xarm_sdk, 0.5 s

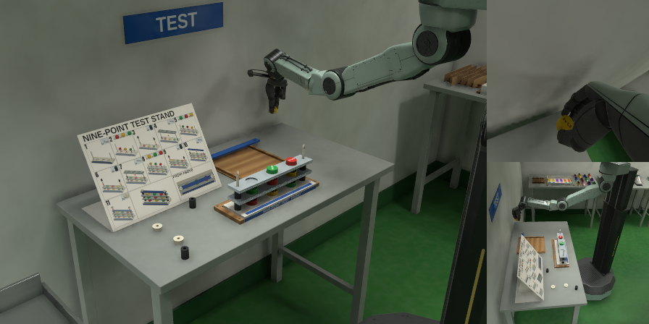R 713 -488 112, 0 0 -100, 21 -98 0, 28, tips 20 32 148, 31 79 150, 8 79 150, -13 51 67. Base. Camera 25 1521 863, 34 -84 -43, -93 -38 0
arm.set_servo_cartesian([713.0, -488.0, 112.4, 179.9, 0.0, 12.1])
arm.set_gripper_position(204)
arm.move_thumb(19.7, 31.9, 148.3)
arm.move_index(30.7, 78.6, 149.8)
arm.move_middle(8.1, 78.8, 149.9)
arm.move_ring(-13.3, 51.4, 67.1)
base.move(0.0, 0.0, 0.0)

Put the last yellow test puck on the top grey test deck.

arm.set_servo_cartesian([712.9, -487.8, 155.8, 179.9, 0.1, 12.0])
arm.set_gripper_position(97)
arm.move_thumb(20.7, 46.3, 145.1)
arm.move_index(29.6, 71.2, 147.9)
arm.move_middle(7.9, 71.3, 147.5)
arm.move_ring(-13.3, 51.0, 67.3)
